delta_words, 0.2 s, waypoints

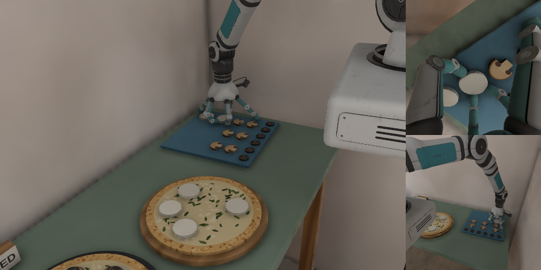R 48 561 1153, 0 100 0, -40 0 -91, 49, tips 0 -33 134, 110 -36 131, 19 26 133, -18 25 133, -108 -35 133. Base. Camera 574, -2 47 88, 100 5 0

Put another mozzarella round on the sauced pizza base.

R up 3 tipaway 0 close 15t500502500i496501504m499498499r502498499l499500499 B500500500
